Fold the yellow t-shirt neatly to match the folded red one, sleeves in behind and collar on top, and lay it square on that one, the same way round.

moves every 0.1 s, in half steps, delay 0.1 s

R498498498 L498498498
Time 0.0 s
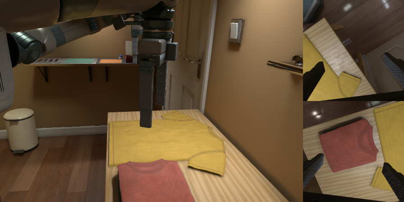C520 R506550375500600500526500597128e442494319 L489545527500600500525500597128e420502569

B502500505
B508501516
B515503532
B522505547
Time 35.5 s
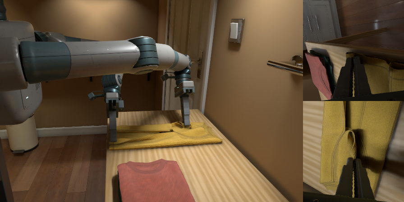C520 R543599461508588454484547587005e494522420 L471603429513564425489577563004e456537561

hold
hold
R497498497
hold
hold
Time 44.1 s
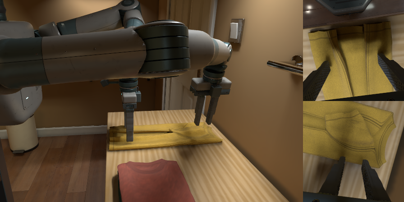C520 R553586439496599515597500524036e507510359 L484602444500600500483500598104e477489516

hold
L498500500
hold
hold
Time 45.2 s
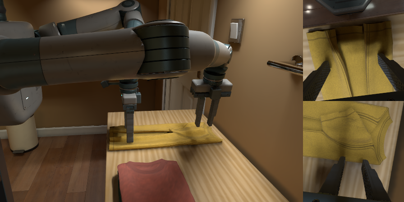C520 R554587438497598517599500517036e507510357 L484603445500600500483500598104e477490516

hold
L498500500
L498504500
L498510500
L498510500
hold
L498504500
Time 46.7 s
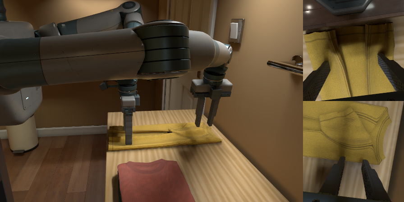C520 R554587438497598517599500517036e507510357 L482605444501600500483500598104e478491516

L477500497
L475500497
L475500497
L475502497
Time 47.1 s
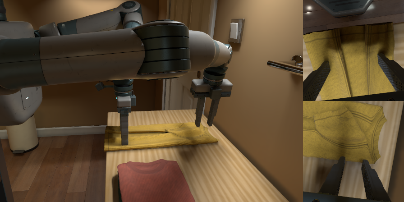C520 R554587438497598517599500517036e507510357 L479605444501600500483500598104e478491515

L477500497
L477500497
L479500496
L481502498
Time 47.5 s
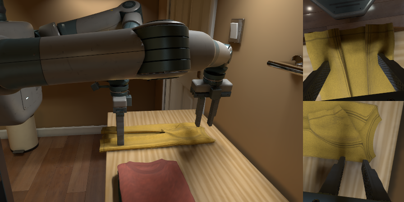C520 R554587438497598517599500517036e507510357 L475605443501600500483500598104e478491514

L485502497
L489500498
hold
hold
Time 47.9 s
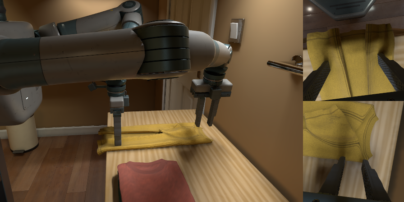C520 R554587438497598517599500517036e507510357 L473605443501600500483500598104e479491513

hold
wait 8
R498500500 L498492500
L500482502
R498502502 L503472503
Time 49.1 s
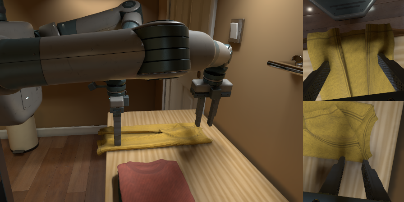C520 R554587438497598517599500517036e507510357 L473605443500600500483500598104e478491513

L507466505
R498502502 L514462507500502500500
L521462510500504500500
R498502500 L527464512500512500500
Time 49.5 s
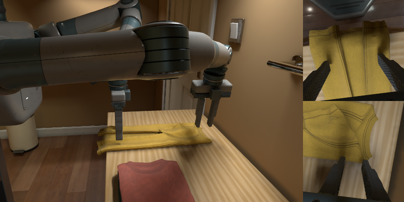C520 R554587438497598517599500517036e507510357 L475599444500600500483500599104e477487515

R498502500 L532466515500520498493
R498504502 L537468519498528498500
R500504502 L541468520498532498493
R500504502 L546472523497534497500e485498534
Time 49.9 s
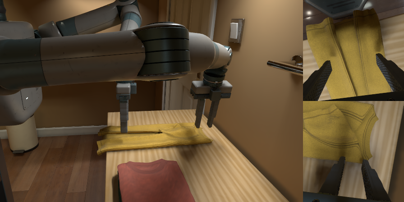C520 R554588438497598517599500517036e507511358 L481593446501600499496501600090e474485520

R500502502498500500500 L550474524499534496492
R498502500 L555476525499536496500
R498504502 L557478526499538496492
L559482528497538497500
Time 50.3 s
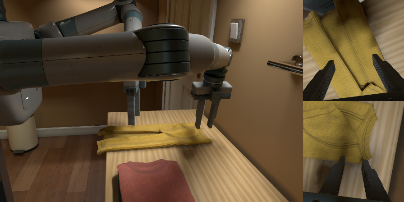C520 R554589439497599516599500517036e507511359 L490589451502600498517502598074e471485526

R500504502 L559484528497540497491
R500504502 L561488527497540497500
R498506502 L564488529499540496492e499524523
R498506502498500498500 L566490529499540496500e500522518
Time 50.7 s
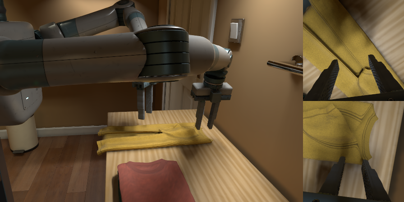C520 R555590439497599516599500517036e507512359 L501586456503600495541503591057e470488532

R498504500 L566492529497540497492e501524516
R498504500 L565496527497542497500
R500504500 L565496527497542495491
R500506502 L565500527497540495500
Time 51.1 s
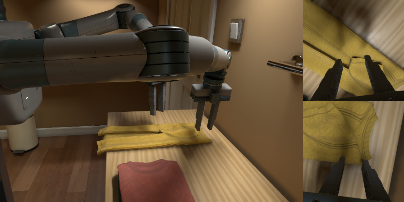C520 R555591439498599515599500517036e507512360 L513585461503600493562504578040e470492535

R500506502 L563500527499540494496
R498504502 L563502525499538496500
R498504500 L560504524499538496500e511528494
R498504500 L560506522497538497500
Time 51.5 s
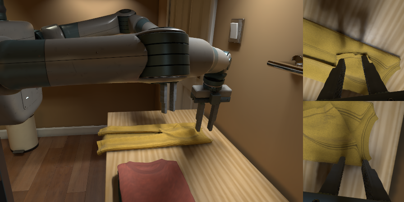C520 R555593440498599515599500517036e507513361 L524586466503600491579503561036e471498537

R498504500 L558510522497538495500
R500504500498500500500 L558510520497536495500
L553512519499534496500
R498502500 L551514516499532496500
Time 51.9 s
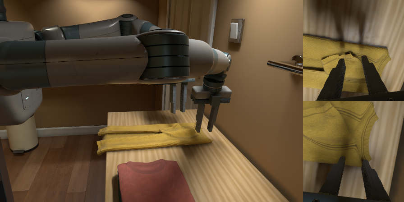C520 R555594440497599515599500517036e507514361 L535588469503599488591502542036e472503536

R498502500 L546516514499530496500
R498504500 L543516511499528496500
L539518510499526496500e515526476
R498502500 L535520509500518498500
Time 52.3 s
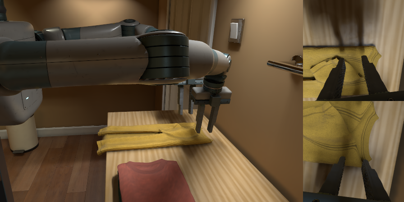C520 R555595440497599514599500517036e507514362 L543591472502599487597501524036e475509533

L530520506500512498500
R498500500 L525520503
R500500500 L519516502
R498500500 L511512502
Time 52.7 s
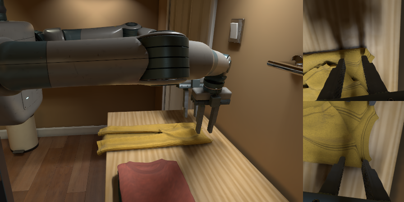C520 R556595440497599514599500517036e508515362 L549595473501599486599501517036e478512529

hold
hold
hold
R498508500 L498506498
R498518500 L498516498
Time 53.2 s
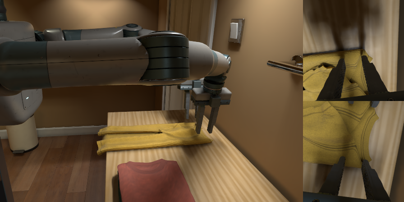C520 R556595441497599514599500517036e508515363 L550596473502599486599501517036e478514529

R498530498498500498500 L498526498500500498500
R498534498 L498532498
R496534499 L498530498
R496528501 L498526498
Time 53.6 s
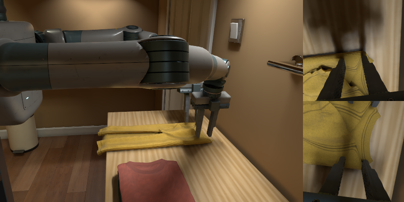C520 R556600440498599513599500517036e508517363 L550600473502599486599500517036e478516529

R498518500 L498516498
hold
hold
hold
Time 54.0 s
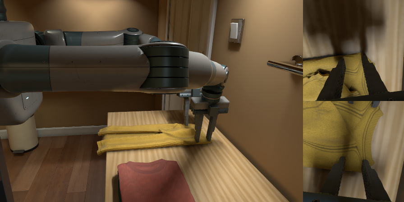C520 R556604441498599513599500517036e508519364 L550604473502599486599500517036e478519529

hold
R498502498 L498504500
R498508500 L498508498
R498510500 L498510498
R498510500500498500500 L500508498
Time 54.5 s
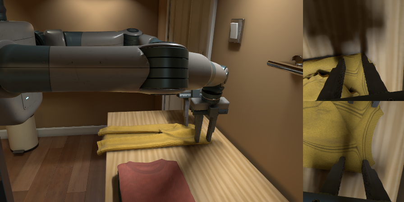C520 R555605441498599513599500517036e508520364 L550605473503599486599500517036e479519529

R498510500
R498508500
L498506498
hold
R496506499 L496506499
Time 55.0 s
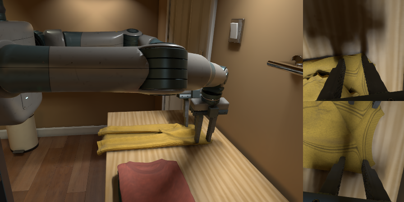C520 R555605441498599513598500518036e508520364 L550605473503599486599500517036e479520528

R494506499500500500495 L494506499500500500496
R493506497 L493506497
R491506498500500500495 L491506498500500500496
R491506498 L491506498
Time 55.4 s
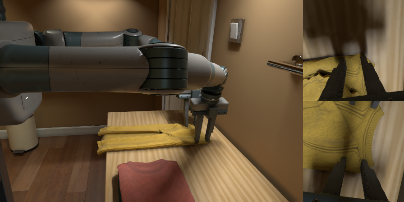C520 R555605441498599513598500518028e508520364 L549605472503599486599500517028e479520528

R491506498500500500496 L491506498500500500495
R491506498 L489506498
R491506498500500500495 L490506500500500500496
R491506498 L490506500
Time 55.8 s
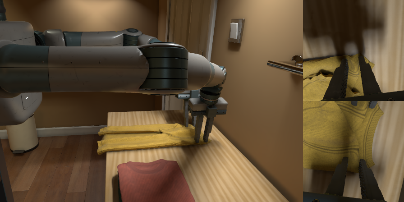C520 R554605441498599513598500518020e508520363 L548605472503599486599499517020e478519529

R491506498500500500495 L492506500500500500496
R491506498 L492506500
R491508498500500500496 L492506500500500500495
R491506498 L489506498
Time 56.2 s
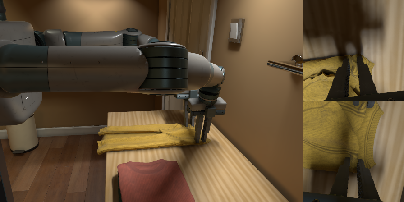C520 R553605440498599513598499518013e508520362 L548605472503599486598499517012e478519530

R491506498500500500494 L491506498500500502494
R491508498500500502494 L492506500500500502494
hold
hold
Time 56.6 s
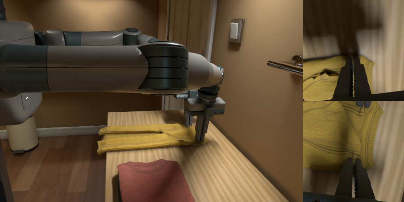C520 R552605440498599513598499518006e508520362 L547605472503599487598499517004e478519530

R496506499
R496506499500500500490
R496508499
hold
hold
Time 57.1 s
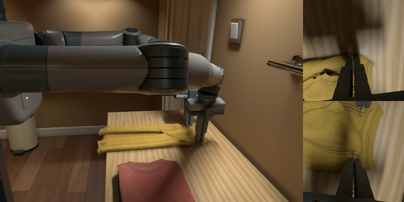C520 R552605440498599513598499518004e508520361 L547605472503599486598499517004e478519530

R498506498
L498508500
hold
R496508499 L496506501
hold
hold
hold
R498506498
hold
hold
R496508499
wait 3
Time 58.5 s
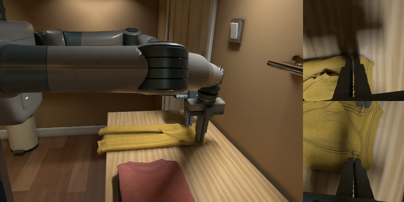C520 R552605440498599513598499518004e508520361 L547605472503599486598499517004e478519530

R498506498 L496508501
hold
R496508499
L496506501
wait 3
R498506498
hold
hold
R496508499
hold
hold
L496508501
hold
R498506498
L496506501
hold
R496508499
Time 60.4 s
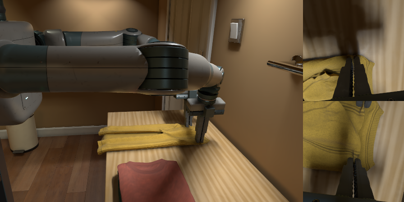C520 R552605440498599513598499518004e508520361 L547605472503599486598499517004e478519530

hold
hold
L496508501
R498506498
hold
L496506501
R496508499
hold
hold
R498506498
L496508501
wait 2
R496496499 L496498501
R493486497 L494488499
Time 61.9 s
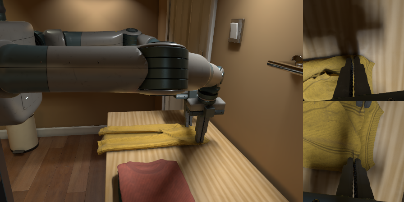C520 R552605440498599513598499518004e508520361 L547605472503599486598499517004e478519530

R491476498 L492476500
R489468498 L490466500500500498500
R487462497501500496500 L487460499501500494500
R487458497502500491500 L485458499502500491500
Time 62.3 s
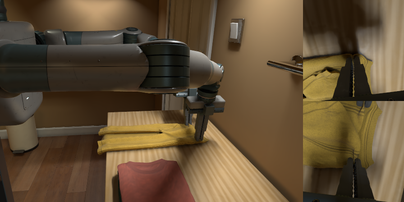C520 R551602440498599513598500518004e508518360 L546602472503599486598500517004e477517532

R485458497501500487500 L483458498501500487500
R483456496503500485500 L483456498503500485500
R479454496503500485500 L479454496503500485500e482462522
R476454495503500485500 L477454497503500485500e482460520
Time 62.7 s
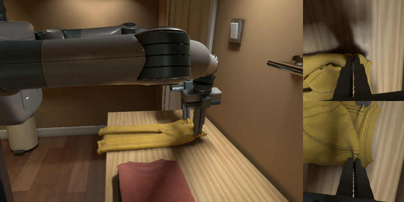C520 R549595440505599514598493518004e507512356 L543595472510599487598492517004e474512536

R474454495503500485500 L474454495503500485500
R472456496502500483500 L472454496503502485500
R472456494502500483500 L472456496503502485500
R472458494503500485500 L471458496502500483500
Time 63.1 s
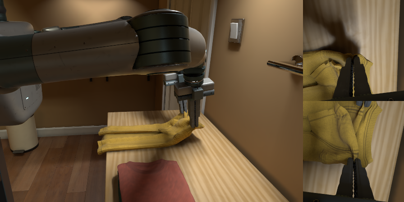C520 R545587439514598516597483517004e505505350 L539587471519598490597483517004e470504540

R472462494503502487500 L471462496503500485500
R472464494503502487500 L471464496501500485500
R472468496503500487500e490474484 L474468495501500487500
R474472495501500487500e491474488 L475472497502500489500
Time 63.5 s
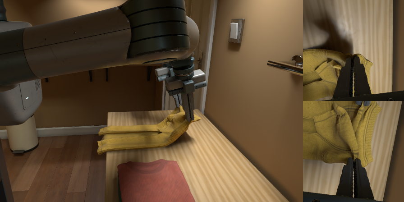C520 R540581438523596518595474516004e503500345 L535581470528595491595473516004e467499544

R477476497502500489500e492478492 L477476497502500491500
R483480496500500492500 L481480496502500491500
R487488497
R493494497 L494494499
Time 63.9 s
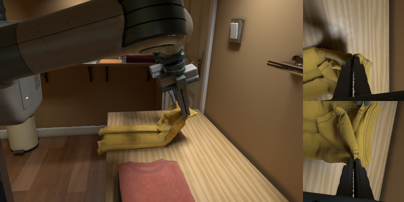C520 R537576437530593519593467516004e501495343 L531576470535593492593467516004e464496546

hold
hold
hold
hold
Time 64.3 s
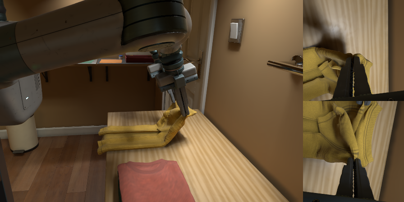C520 R536576437530593519593467516004e501495343 L530576470535593492593466516004e464495546

hold
R498498500 B496500500
B486500500
R496496499502500498500 B473500500
B459500500
